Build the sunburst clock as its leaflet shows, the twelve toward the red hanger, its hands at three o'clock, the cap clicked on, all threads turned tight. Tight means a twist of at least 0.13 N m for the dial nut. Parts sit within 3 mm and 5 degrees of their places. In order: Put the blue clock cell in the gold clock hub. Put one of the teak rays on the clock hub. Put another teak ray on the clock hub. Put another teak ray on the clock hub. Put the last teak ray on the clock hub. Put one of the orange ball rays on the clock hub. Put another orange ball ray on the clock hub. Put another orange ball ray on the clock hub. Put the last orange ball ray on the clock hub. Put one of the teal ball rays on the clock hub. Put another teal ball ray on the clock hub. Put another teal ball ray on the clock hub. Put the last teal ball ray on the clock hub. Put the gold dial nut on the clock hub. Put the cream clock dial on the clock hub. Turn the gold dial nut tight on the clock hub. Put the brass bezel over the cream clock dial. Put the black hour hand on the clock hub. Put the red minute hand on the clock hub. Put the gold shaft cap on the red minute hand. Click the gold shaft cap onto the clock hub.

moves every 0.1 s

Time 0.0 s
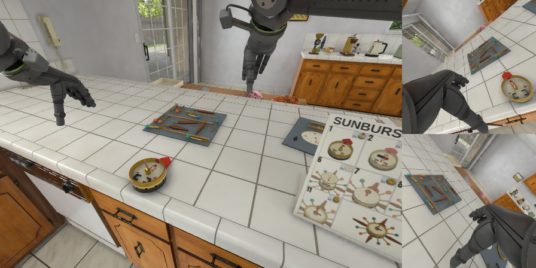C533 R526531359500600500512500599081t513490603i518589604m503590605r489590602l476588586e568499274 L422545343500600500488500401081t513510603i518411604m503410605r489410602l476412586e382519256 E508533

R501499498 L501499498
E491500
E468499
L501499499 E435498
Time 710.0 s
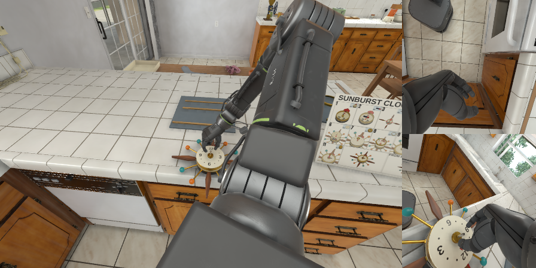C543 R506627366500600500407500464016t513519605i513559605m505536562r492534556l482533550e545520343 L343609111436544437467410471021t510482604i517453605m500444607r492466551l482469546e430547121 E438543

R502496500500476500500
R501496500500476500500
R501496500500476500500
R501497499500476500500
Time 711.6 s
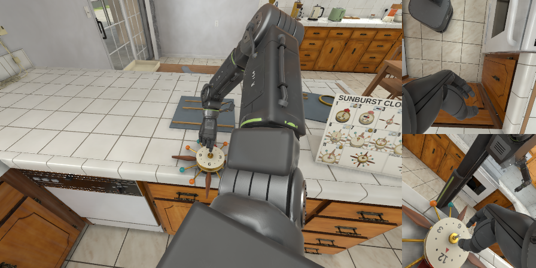C543 R507623365500600500489500401016t513519605i513559605m505536562r492534556l482533550e532523349 L343609111436544437467410471021t510482604i517453605m500444607r492466551l482469546e430547121 E438543

R501496500500476500500
R501497500500476500500
R501497500500476500500
R501497499500476500500
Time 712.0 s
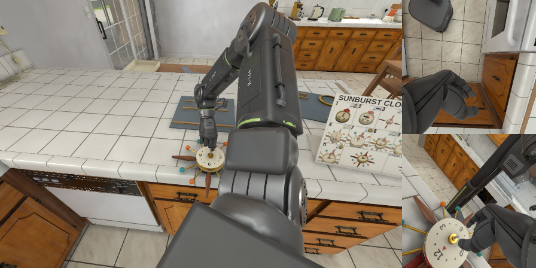C543 R506621366500600500517500401016t513519605i513559605m505536562r492534556l482533550e529523349 L343609111436544437467410471021t510482604i517453605m500444607r492466551l482469546e430547121 E438543

R501496499500476500500
R501496499500476500500
R501496500500477500500
R501497500500479500500
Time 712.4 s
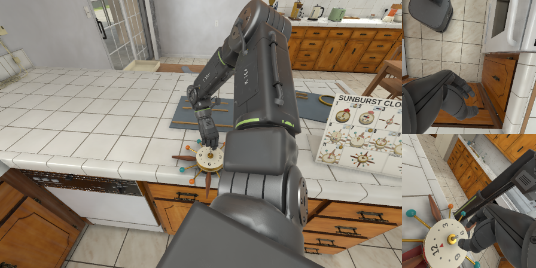C543 R506620365500600500543500410016t513519605i513559605m505536562r492534556l482533550e526522349 L343609111436544437467410471021t510482604i517453605m500444607r492466551l482469546e430547121 E438543

R501497500500482500500
R501498500500487500500
hold
hold
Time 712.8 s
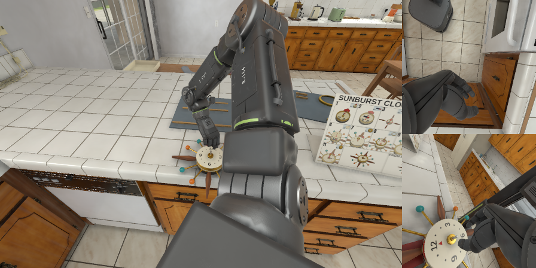C543 R506620366500600500557500418016t513519605i513559605m505536562r492534556l482533550e524521349 L343609111436544437467410471021t510482604i517453605m500444607r492466551l482469546e430547121 E438543

hold
hold
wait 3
R501500500500504500500t500499500i500501500e497499500
R501501500500509500500
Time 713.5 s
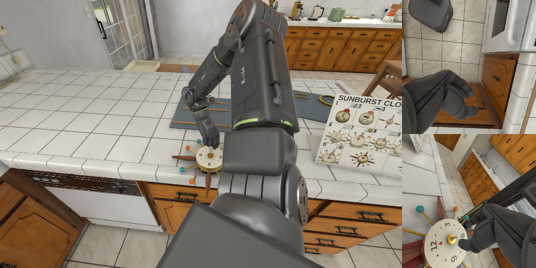C543 R506620365500600500556500417017t513519605i513560605m505536562r492534556l482533550e524521349 L343609111436544437467410471021t510482604i517453605m500444607r492466551l482469546e430547121 E438543

R501502500500515500500i499501500
R501503500500519500500
R501503500501522500500
R501503500501523500500
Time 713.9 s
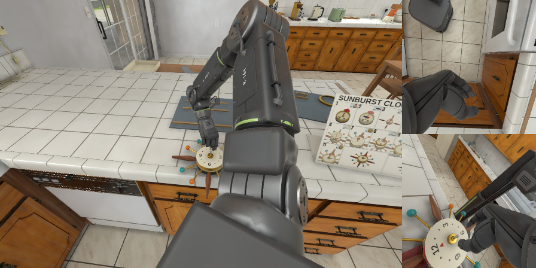C543 R506621366500600500537500407018t513518605i512561605m505536562r492534556l482533550e525522349 L343609111436544437467410471021t510482604i517453605m500444607r492466551l482469546e430547121 E438543

R501503500500523500500
R501503500500523500500
R502503500500523500500
R501502500500523500500
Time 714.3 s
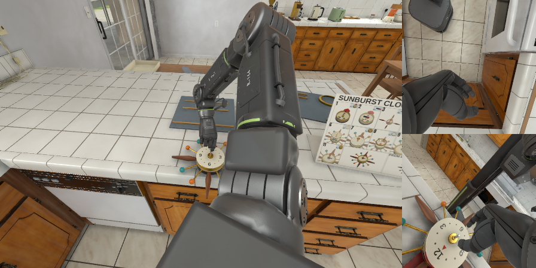C543 R506622366500600500512500401018t513518605i512561605m505536562r492534556l482533550e529523349 L343609111436544437467410471021t510482604i517453605m500444607r492466551l482469546e430547121 E438543

R501503500500523500500
R501503500500523500500
R501503500500522500500
R501504500500519500500
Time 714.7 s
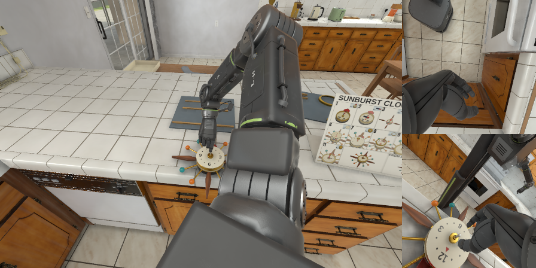C543 R506623366501600500486500401018t513518605i512561605m505536562r492534556l482533550e532524349 L343609111436544437467410471021t510482604i517453605m500444607r492466551l482469546e430547121 E438543

R501511500500514500500
R501520500
R502526500
R501527500
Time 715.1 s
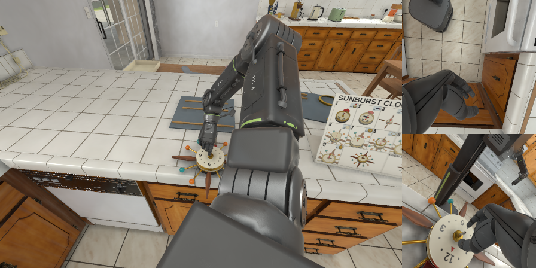C543 R506629366501600500477500403018t513518605i512561605m505536562r492534556l482533550e534528351 L343609111436544437467410471021t510482604i517453605m500444607r492466551l482469546e430547121 E438543

R501523500
R501518500
R501511499
hold
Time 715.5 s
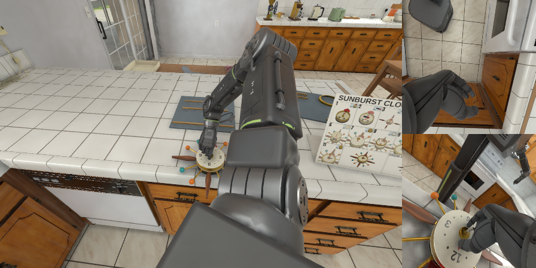C543 R506635366501600500477500403018t513518605i512561605m505536562r492534556l482533550e534533352 L343609111436544437467410471021t510482604i517453605m500444607r492466551l482469546e430547121 E438543

hold
hold
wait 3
R502500500500500501500t500506500i500496500
R502500499
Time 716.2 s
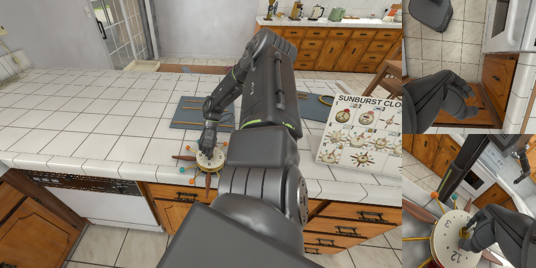C543 R506635366500600500477500403015t513520605i513559605m505536562r492534556l482533550e535534352 L343609111436544437467410471021t510482604i517453605m500444607r492466551l482469546e430547121 E438543

Ri500496500
Rt500505500i500496500
Rt500504500i500496500
Rt500499500i500496500
Rt500505498i500496499
Rt501514495i502488496m500501498r500500498l500500498
Rt502522492i503481493m500500497
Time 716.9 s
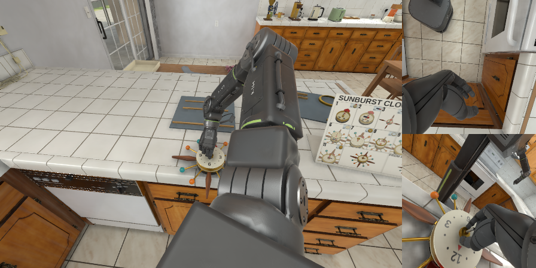C543 R507635366500600500477500403008t513525604i513555605m505537561r492534555l482533549e535534352 L343609111436544437467410471021t510482604i517453605m500444607r492466551l482469546e430547121 E438543

Rt502523491i503480492r500500497
Rt502519494i503483494m500500497l500500498
Rt501512497i502490497r500500498
R501499499500501501500t501509498i502492498m500500497r500500498l501500498
R501499499500502501500i501492498r500500498l501501498
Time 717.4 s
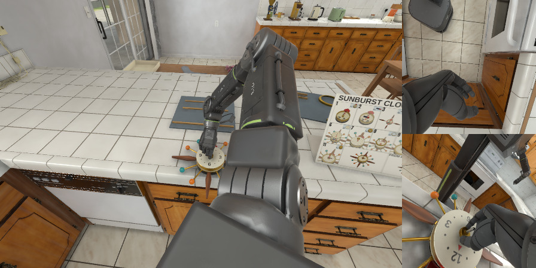C543 R507635366500600500477500403008t513525604i513555605m505537558r492534552l482533547e535534352 L343609111436544437467410471021t510482604i517453605m500444607r492466551l482469546e430547121 E438543

Rm500500497r500500498
R502500500500501500500r500500498l500500498
hold
Rt501510497m500501498r500500498l500500498
hold
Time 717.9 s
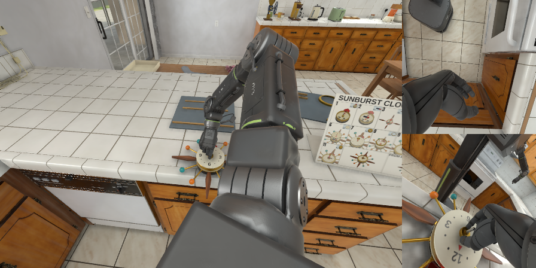C543 R507635366500600500475500403009t512525604i513555605m505537554r492534549l482534544e535534352 L343609111436544437467410471021t510482604i517453605m500444607r492466551l482469546e430547121 E438543

hold
R501500499500508500500
R501500499500516500500r500501499l500501500
R501499499500522500500
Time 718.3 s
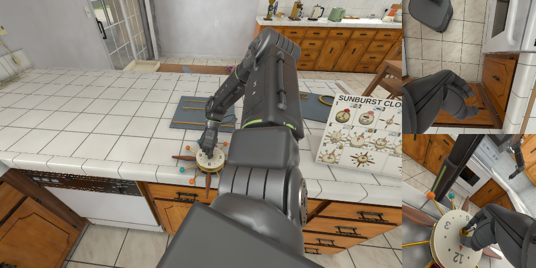C543 R507635366500600500466500406009t512525604i513555605m505537553r492534548l482535543e536533352 L343609111436544437467410471021t510482604i517453605m500444607r492466551l482469546e430547121 E438543

R501499499500524500500
R501499499500524500500
R501500500500523500500t504510498r499501499
R501500500500517500500
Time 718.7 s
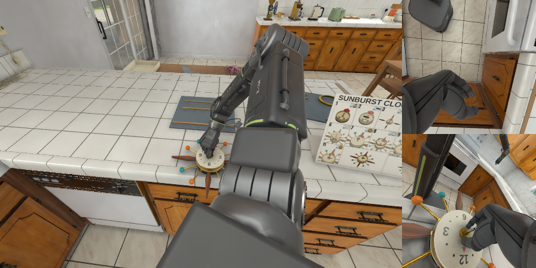C543 R507635365500600500442500418009t509525604i513555605m505537553r492535547l482535543e539532350 L343609111436544437467410471021t510482604i517453605m500444607r492466551l482469546e430547121 E438543

Rt507512497i501489497
Rt508515496i502487496r500501500
Rt509517495i502485495
Rt509519493i502483494
Rt509521492i502481493
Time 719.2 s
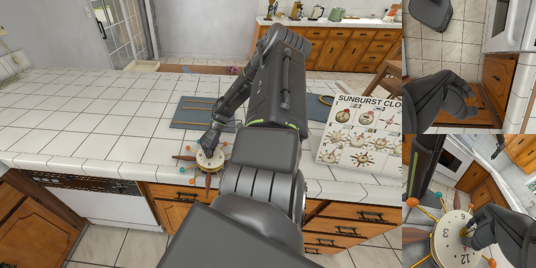C543 R507635366500600500438500421008t509526604i514555605m505537553r491536547l482535543e540531350 L343609111436544437467410471021t510482604i517453605m500444607r492466551l482469546e430547121 E438543

R501499499500503500500t509522492i502480492
R501499499500507500500
R501499499500511500500t510522492
R501499500500513500500
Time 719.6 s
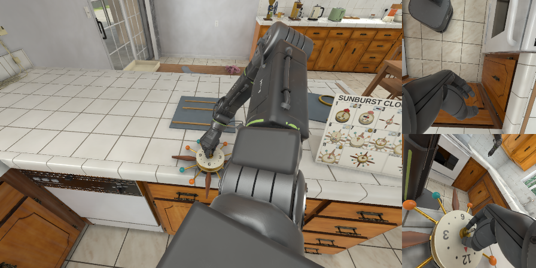C543 R507635365500600500433500426008t508526604i513554605m505537553r491536547l482535543e540530350 L343609111436544437467410471021t510482604i517453605m500444607r492466551l482469546e430547121 E438543

R500499500500512500500
Rt512522491i503481493
hold
R503500498
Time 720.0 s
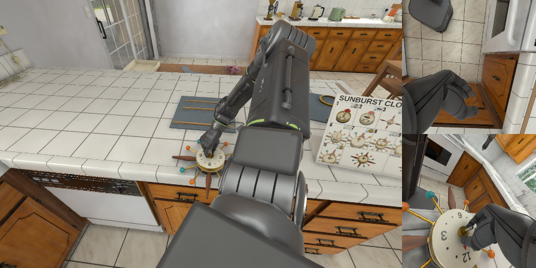C543 R506635366500600500426500432007t511526604i513554605m505537553r491536547l482535543e542530349 L343609111436544437467410471021t510482604i517453605m500444607r492466551l482469546e431547120 E438543

hold
hold
R501499498
hold
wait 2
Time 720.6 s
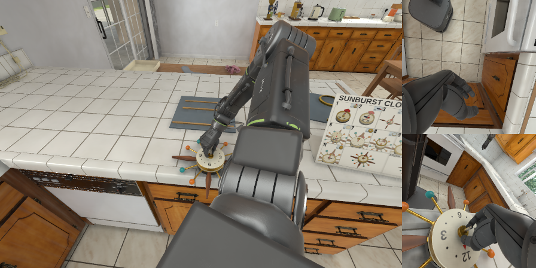C543 R506635366500600500426500432006t512527604i513554605m505537553r491536547l482535543e541530349 L343609111436544437467410471021t510482604i517453605m500444607r492466551l482469546e430547121 E438543

Rt508517494i503484495
Rt503507498i501493498
Rt500499500i500501500
Rt500499500
Rt501499500i500502500
Rt501499500i500502500
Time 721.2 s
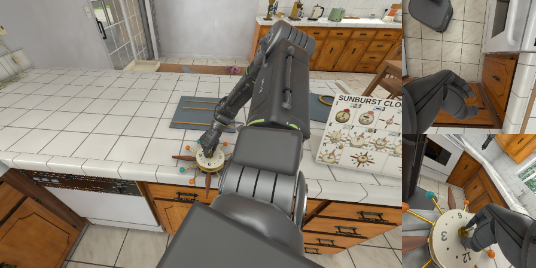C543 R506635366500600500426500432010t511524604i513556605m505537553r491536547l482535543e541530349 L343609111436544437467410471021t510482604i517453605m500444607r492466551l482469546e430547121 E438543

Rt501498500i500503500
hold
Ri500501500
Ri500499500
Ri500498500
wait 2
R502499499
R503499498
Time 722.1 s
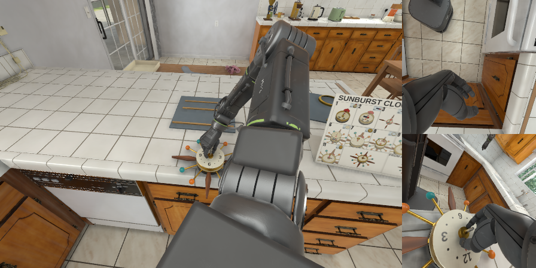C543 R506635366500600500426500432013t511522604i513557605m505537553r491536547l482535543e541530349 L343609111436544437467410471021t510482604i517453605m500444607r492466551l482469546e430547121 E438543

hold
R502499499
hold
R501499500
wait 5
R501499500500496500500
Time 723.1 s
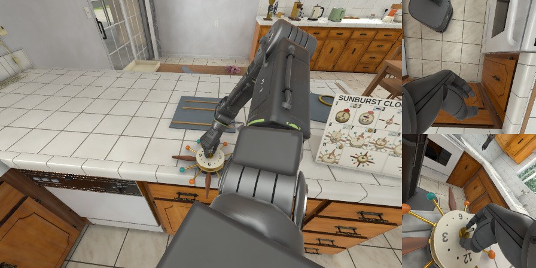C543 R507635366500600500426500432013t511522604i512557605m505537553r491536547l482535543e541529349 L343609111436544437467410471021t510482604i517453605m500444607r492466551l482469546e430547121 E438543

R501500500500491500500
R501500499500486500500i500499499
R501500499500482500500
R501500499500479500500
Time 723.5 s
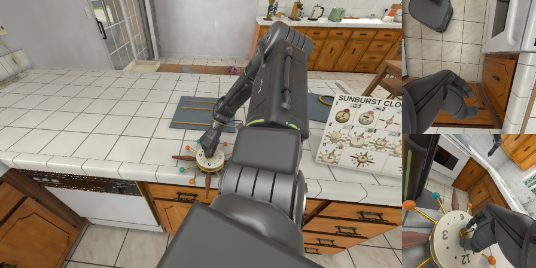C543 R507635365500600500436500423013t511522604i512557604m505537553r491536547l482535543e540530350 L343609111436544437467410471021t510482604i517453605m500444607r492466551l482469546e430547121 E438543

R501500500500477501500
R501500500500476501500i500500501
R501500500500476500500i500501501
R501500499500477500500
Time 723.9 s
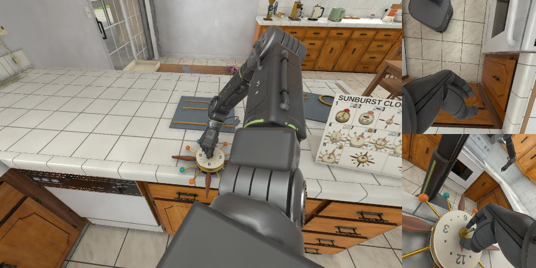C543 R507635365499600500458499409013t511522604i512557605m505537553r491536547l482535543e538533351 L343609111436544437467410471021t510482604i517453605m500444607r492466551l482469546e430547121 E438543

R501500500500478500500t500498500i500501500m500499503r500499502l500499502
R501500500500481500500t501498500i500501500m500499506r500499503l500499503
R501500500500485500500t501498500i500502500m500499506r500497504l500499502
Rr500499505l500499504
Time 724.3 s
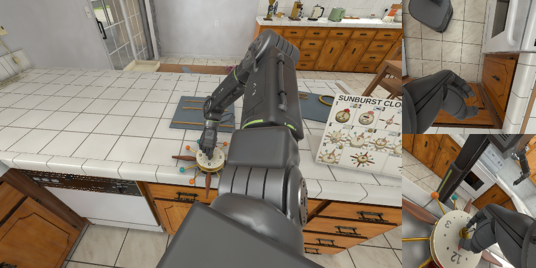C543 R507635365500600499478499402015t512520604i512558605m505536557r492535549l482534545e536535352 L343609111436544437467410471021t510482604i517453605m500444607r492466551l482469546e430547121 E438543

Rm500500504
Rt500499500m500501503r500500503l501499503
Rm500500502l501499502
Rm500501502r500500502l500500501
Rl500500501
Rm500501502
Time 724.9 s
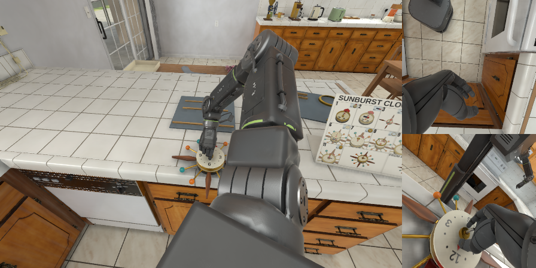C543 R507635366500600500483499401017t512519604i513560605m505537562r492534555l482533550e536535352 L343609111436544437467410471021t510482604i517453605m500444607r492466551l482469546e430547121 E438543

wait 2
Rt500504500i500496500m500500501
hold
Ri500496500
Rt500503500i500496500
Rt500503500i500496500
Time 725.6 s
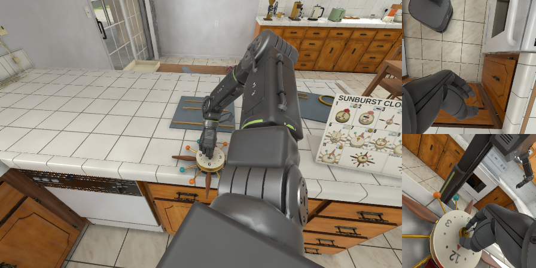C543 R507635366500600500483499401011t512523604i513556605m505537563r492534555l482533550e536535352 L343609111436544437467410471021t510482604i517453605m500444607r492466551l482469546e430547121 E438543

Rt500499500i500499500
Rt501507498i501492498m500500499r500500499
Rt502515496i503485495m500500497r500500497l501500498
hold
Rt501515496i502485495m500500497
Rt500512497i501487496m500500497r500500498l501500498
Rt501514496i502485495r500500498
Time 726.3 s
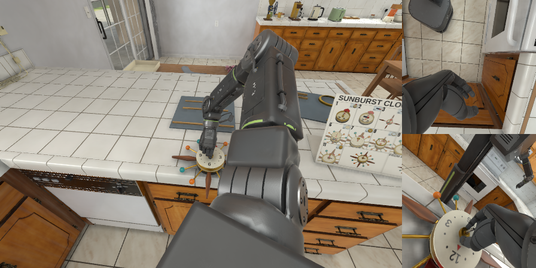C543 R507635366500600500483500401009t513525604i513554605m505537558r492534552l483533547e536535352 L343609111436544437467410471021t510482604i517453605m500444607r492466551l482469546e430547121 E438543

Rt501508498i502491498m500500497r500500498l500500498
R501500499500499500500r500500498l500500498
Rm500500497r500500498
Ri501490497r500500498l500500498
Rt500511497i501488496m500500498r500501498l500501498
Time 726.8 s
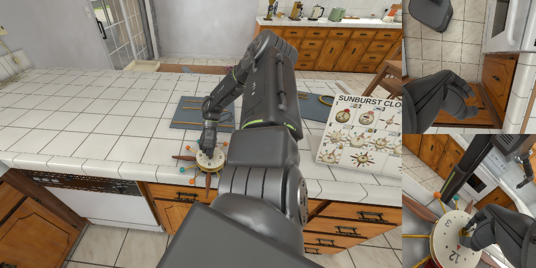C543 R507635365500600500484500401009t513524604i513554605m505537555r492533549l482533545e536535352 L343609111436544437467410471021t510482604i517453605m500444607r492466551l482469546e430547121 E438543

Rt501514496i502486495m500501498
Rt500509498i501491498
Rr500501499l500501499
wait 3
Rr499501499l500501500
hold
hold
R501500500500505500500
